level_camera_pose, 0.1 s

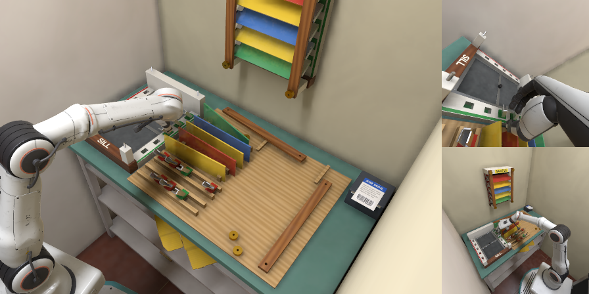R -189 912 1000, 15 96 25, -48 -15 86, 27, tips 22 42 177, 34 90 178, 9 90 177, -14 57 94, -30 55 84. Base. Camera 1034, 1 72 70, 100 -2 0
R453728500515596525452485586027t500500500i500500500m500500500r500500500l500500500 B500500500

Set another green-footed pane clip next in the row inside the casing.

R458725488516595525452486586027m500501500
